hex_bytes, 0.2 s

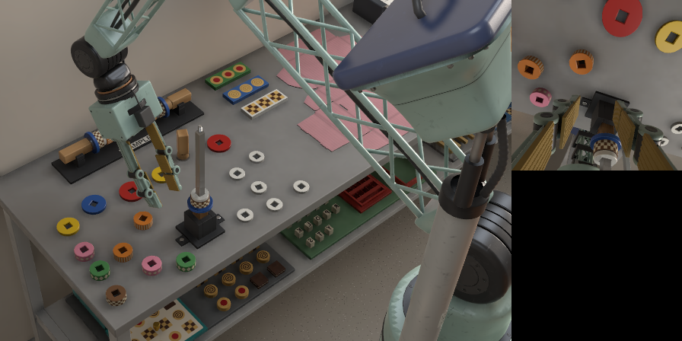R -144 1363 1283, 36 89 -27, 59 0 81, 54. Base. Camera 1463, 3 71 70, 100 -4 0

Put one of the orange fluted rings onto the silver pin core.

94870D87F800800800B11800800800
